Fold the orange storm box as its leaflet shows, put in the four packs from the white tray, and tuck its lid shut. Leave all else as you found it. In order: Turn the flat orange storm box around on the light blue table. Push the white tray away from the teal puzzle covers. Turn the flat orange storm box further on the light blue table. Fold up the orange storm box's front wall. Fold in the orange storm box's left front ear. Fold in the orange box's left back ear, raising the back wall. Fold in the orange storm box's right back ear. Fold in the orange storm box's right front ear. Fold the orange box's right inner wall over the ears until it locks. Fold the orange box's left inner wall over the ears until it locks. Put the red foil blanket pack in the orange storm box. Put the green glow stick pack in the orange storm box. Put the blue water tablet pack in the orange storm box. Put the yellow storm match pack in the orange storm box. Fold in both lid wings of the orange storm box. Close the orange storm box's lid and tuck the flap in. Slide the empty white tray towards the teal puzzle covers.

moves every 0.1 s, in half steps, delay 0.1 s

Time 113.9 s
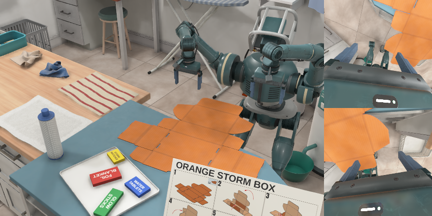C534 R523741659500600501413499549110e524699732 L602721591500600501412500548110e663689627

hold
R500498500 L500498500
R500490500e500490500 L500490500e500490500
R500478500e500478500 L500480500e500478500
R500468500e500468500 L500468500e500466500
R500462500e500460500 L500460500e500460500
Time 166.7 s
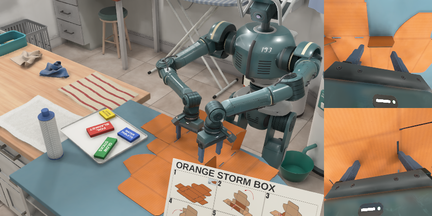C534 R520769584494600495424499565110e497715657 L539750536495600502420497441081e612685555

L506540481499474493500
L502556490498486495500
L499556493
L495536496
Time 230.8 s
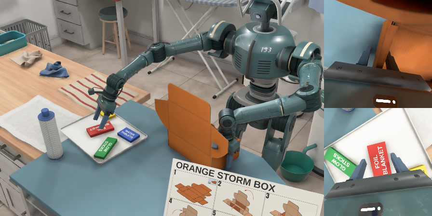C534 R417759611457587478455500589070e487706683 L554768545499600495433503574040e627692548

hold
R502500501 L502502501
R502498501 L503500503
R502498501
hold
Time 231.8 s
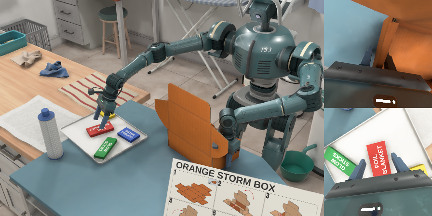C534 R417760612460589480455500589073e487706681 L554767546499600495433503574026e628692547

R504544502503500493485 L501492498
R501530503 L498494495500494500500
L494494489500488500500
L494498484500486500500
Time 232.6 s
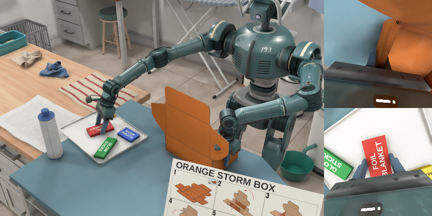C534 R418768612467593483455500589060e489708674 L553765542497600497425500566012e627692547

R504446500 L499502497500498500520
R528436501501506498500
R554442506499514497500 L501496503
R581458508500522496500 L507470509499500502500
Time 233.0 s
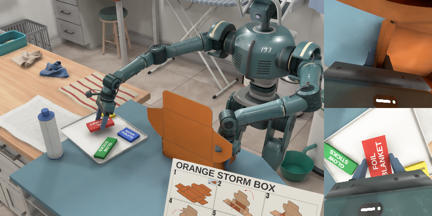C534 R420759612467593484456500590060e487704678 L553765540498600497423500564023e627692548

R602468511501528494500 L513440514497500503500
R615474512499532493500 L519416517494500504500e532450496
R616474513499532493500 L524412515494498504500e533446499
R615476512499530491500 L528424505498488504500
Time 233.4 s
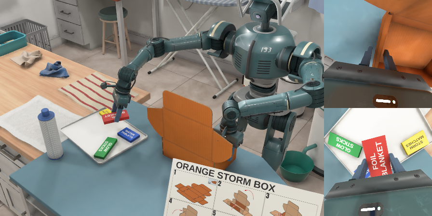C534 R440751614467594489474502596060e485701690 L555754543496600494423500564032e631686547

R616474508499530491500 L534440493502478501500
R617476500499532491500 L538454482505470498500
R616478488499534491500 L539462475508466497500
R612484467499534491500 L540466472509464495500
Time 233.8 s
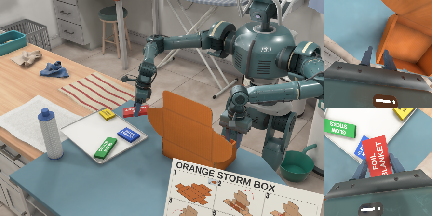C534 R464746615470595495496504600060e485700693 L562741542495600494415499553032e639679547

R605486447499532491500 L543468470509464495500
R598490433501530492500 L540470472506468496500
R594492427501530492500e523492401 L534474475505472498500
R593492424499530491500e528476403 L521484487503484497500
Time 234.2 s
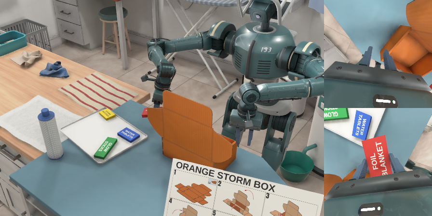C534 R486743606475597501519504598060e487700678 L571733536499600499404500529032e645677546

R590492425499530491500e533474407 L508494497503494499500
R589494425499530493500e544472408 Le500498500
R589498423499530493500e550482408
R586504419499530493500
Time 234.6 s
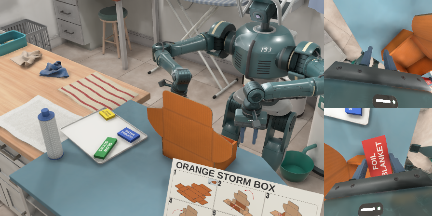C534 R505741590481598506541502591060e494695658 L573731534500600501402500522032e647676546

R583512418499530493500
R573516425499528493500
R560510436498522495500
R535506463499512497500
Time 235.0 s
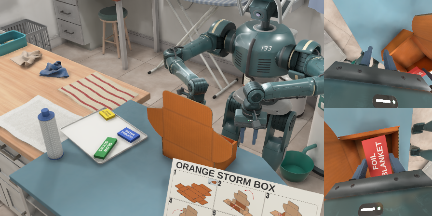C534 R523743573488599509560500580060e508695640 L573732534500600501402500522032e647675546

hold
hold
R497500501498500499500
hold
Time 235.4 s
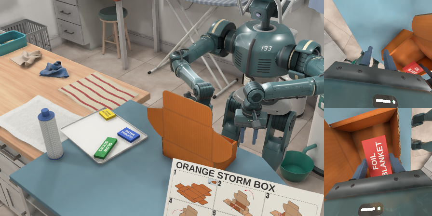C534 R527744568489599509564500577060e513695635 L573731534500600500402500522032e647675546

L501500498
R500498500
hold
hold
R500498500
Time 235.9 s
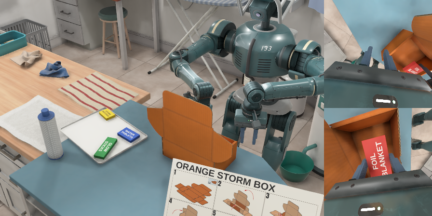C534 R527744568489599509564500577060e512695635 L573731534500600500402500522032e647675546

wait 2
R497538497e503526499 Le499510502
R494576493
R492598492
R493588491
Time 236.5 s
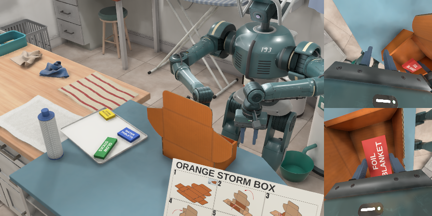C534 R526751568490599509564500577060e513700635 L573732534500600501402500522032e647677546

R496574494
R496554494500500500515
R497530497
hold
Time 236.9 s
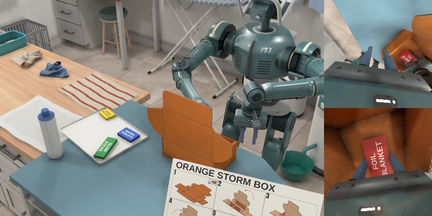C534 R525767566489599509564500577063e515707634 L573731534500600500402500522032e647676546

hold
R500492500
R501460503
R502424505
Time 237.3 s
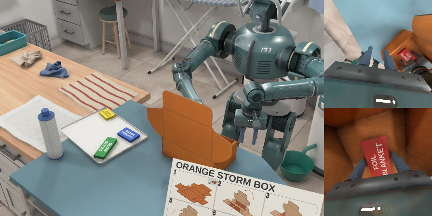C534 R525768566490599509564500577075e515708634 L573731534500600500402500522032e647676546

R501400507
R498400510500500500484
R487418521496504498500
R471442533490510498500
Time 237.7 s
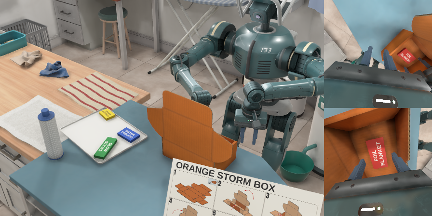C534 R525750567489599509564500577075e513699635 L573731534500600501402500522032e647676546

R448470550484518496500
R435490561481522494500
R427502569477526492500
R423502574475528494500
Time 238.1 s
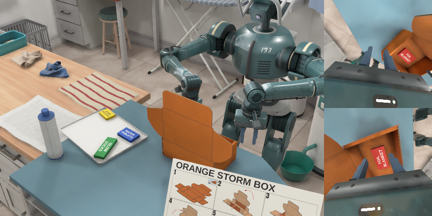C534 R516742577493600499572506569059e500696649 L573731534500600501402500522032e647676546

R420502575476528494500
R421504573476526494500
R420508570475528494500
R418512570475528494500
